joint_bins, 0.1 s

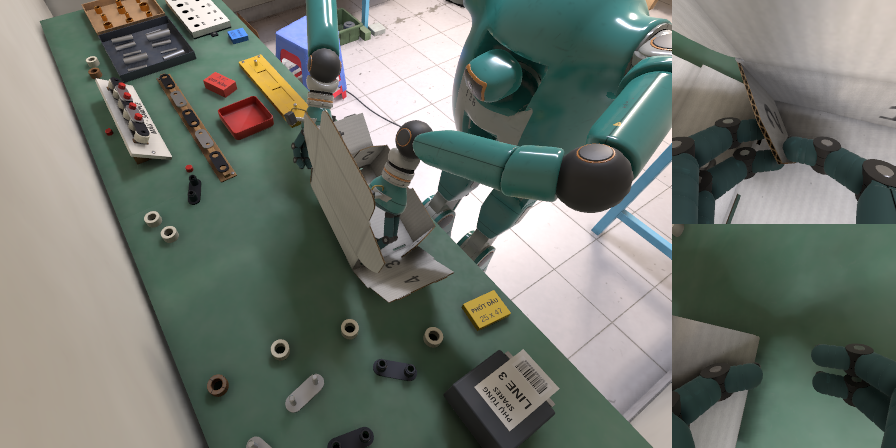R joints 81 68 -83 109 -112 36 -21, 537 -142 56, 46 43 -78, 13 -90 -42, 35, tips 0 -24 127, 12 27 131, -12 28 131. L joints 95 39 -92 102 -129 78 9, 544 80 42, 56 16 -81, 14 -99 -9, 2, tips 0 8 129, 12 -18 136, -12 -6 131. Torso joints 477. Base. Camera 842 425 751, -32 -48 -82, -83 56 -1

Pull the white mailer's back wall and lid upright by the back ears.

135 118 123 124 126 146 135 67 128 133 128 128 127 128 128 127 128 128 128 128 128 128 128 128 0 128 128 128 128 128 128 128 128 128 128 128 128 128
